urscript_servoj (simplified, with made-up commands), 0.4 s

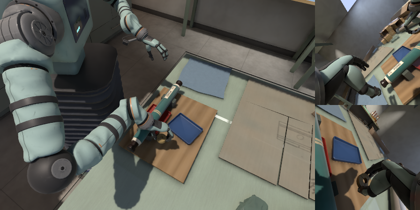R joints 22 61 -61 123 24 -82 102, 370 -260 98, 7 -12 -99, 100 -4 8, 32, tips 12 18 104, 18 63 105, 3 62 105. L joints 18 55 -54 139 9 -62 76, 353 109 211, 37 -20 -91, -79 45 -42, 63, tips 12 -2 104, 18 -77 105, 3 -77 105. Torso joints 330. Base. Camera 336 -618 753, 2 63 -78, 100 1 3
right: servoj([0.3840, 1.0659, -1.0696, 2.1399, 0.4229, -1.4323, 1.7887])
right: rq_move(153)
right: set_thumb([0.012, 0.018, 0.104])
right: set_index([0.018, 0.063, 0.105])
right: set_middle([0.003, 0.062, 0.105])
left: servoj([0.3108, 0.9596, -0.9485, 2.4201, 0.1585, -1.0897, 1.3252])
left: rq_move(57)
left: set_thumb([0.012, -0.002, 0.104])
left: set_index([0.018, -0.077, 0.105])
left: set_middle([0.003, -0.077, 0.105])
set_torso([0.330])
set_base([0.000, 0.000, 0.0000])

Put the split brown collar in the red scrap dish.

right: servoj([0.4577, 1.0680, -1.1632, 2.2635, 0.4007, -1.4341, 1.6009])
right: rq_move(202)
right: set_thumb([0.015, 0.043, 0.096])
right: set_index([0.017, 0.044, 0.100])
right: set_middle([0.003, 0.055, 0.102])
left: servoj([0.3117, 0.9605, -0.9475, 2.4226, 0.1609, -1.0922, 1.3254])
left: rq_move(58)
left: set_thumb([0.012, -0.001, 0.104])
set_base([0.000, 0.000, 0.0001])
